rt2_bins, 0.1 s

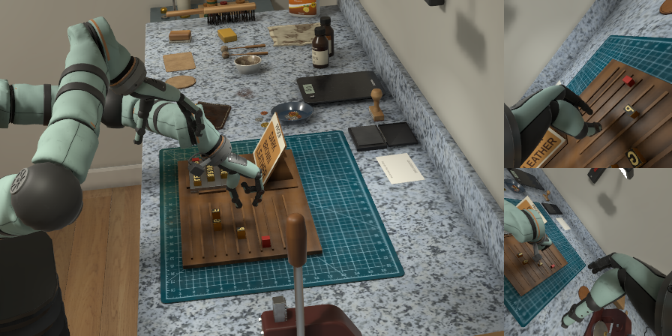R 419 -207 326, 0 0 -100, 100 0 0, 81, tips 13 -10 103, 18 89 104, 3 90 105. L 581 -49 63, -1 2 -100, -99 16 1, 10, tips 13 -24 105, 13 -56 105, 5 -37 62. Base. Camera 260 -1457 952, 20 85 -49, 96 -27 -6

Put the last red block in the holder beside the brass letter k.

0 128 128 128 128 128 128 0 128 128 128 128 128 128 128 128 128 130 113 128 126 127 128 225 128 128 128 128 128 128 128 128 128 128 128 128
